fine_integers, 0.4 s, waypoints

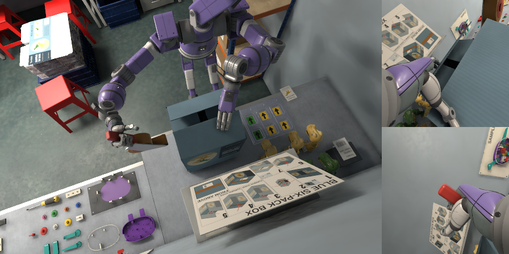R 651 -407 1372, 43 79 43, 90 -38 -20, 18, tips 3 8 124, 21 42 65, 5 40 65, -9 39 68. L 573 -32 1223, 1 0 -100, -90 44 -1, 96, tips 15 36 106, 21 -131 105, 4 -130 108, -12 -131 105. Base. Camera 931 -192 2097, -35 1 -94, 23 97 -8
65093,-40694,137214,-11694,-5319,-16213,1757,275,820,12384,2075,4168,6548,530,3986,6500,-880,3897,6751,57333,-3188,122347,-16561,26636,-58,9600,1545,3629,10614,2069,-13085,10544,371,-12999,10830,-1237,-13108,10485,0,0,0

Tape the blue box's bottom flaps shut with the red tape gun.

64778,-38621,135810,-11720,-5320,-16177,1721,288,1025,12408,2090,4293,5951,592,4195,6129,-879,4001,6757,57293,-3218,118243,-16557,26664,-24,9600,1440,3671,10574,2167,-12854,10817,365,-13004,10824,-1232,-13123,10476,-3,-7,-1
